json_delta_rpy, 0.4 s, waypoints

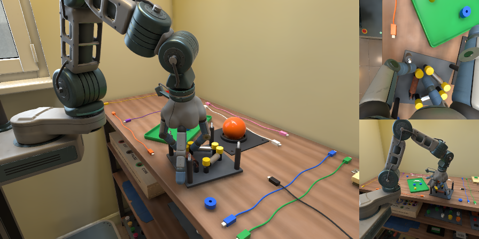R 386 -359 52, 16 19 -97, 76 -65 0, 25, tips 0 -22 157, 124 0 138, 0 22 157, -124 0 138. Base. Camera 95 -787 345, 50 78 -38, 83 -55 -3

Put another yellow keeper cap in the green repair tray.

{"arm": {"position": {"x": 0.3, "y": 0.2, "z": 0.0}, "rotation": {"roll": -0.1, "pitch": 0.0, "yaw": 0.0}, "grip": 0.11, "thumb": {"thumb_x": 0.0, "thumb_y": 4.0, "thumb_z": 0.0}, "index": {"index_x": 0.2, "index_y": 0.0, "index_z": 0.5}, "middle": {"middle_x": 0.0, "middle_y": -4.0, "middle_z": 0.0}, "ring": {"ring_x": 0.0, "ring_y": 0.0, "ring_z": 0.6}}}
